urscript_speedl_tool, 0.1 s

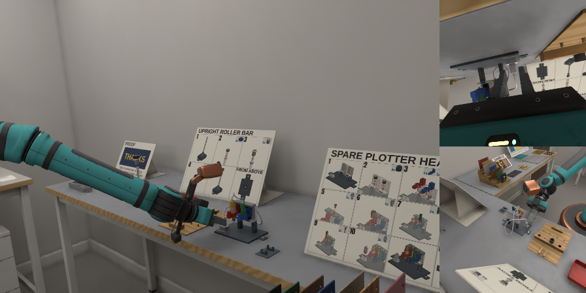R -38 447 1159, 62 50 61, -71 1 71, 26. Camera 491, -1 18 98, 100 8 0

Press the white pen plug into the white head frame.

speedl(in_tool([-0.074, -0.027, -0.127, 0.02, 0.40, -0.04]), a=5)
rq_move(195)
